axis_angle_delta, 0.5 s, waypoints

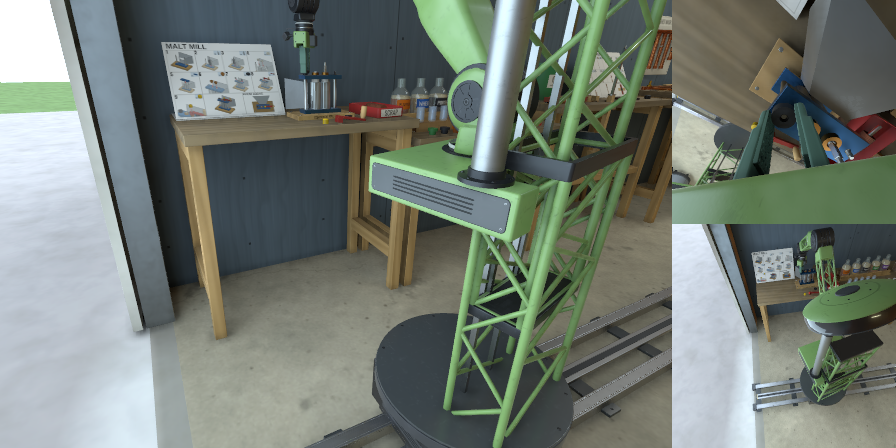R 892 -124 963, 0 0 -100, 60 -80 0, 27. Base. Camera -367 773 1018, 70 -59 -40, -64 -77 1

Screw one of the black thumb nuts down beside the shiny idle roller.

rotation: 0.00 0.00 -1.00 44.7; gripper: 0.0
base: 0.0 0.0 0.0
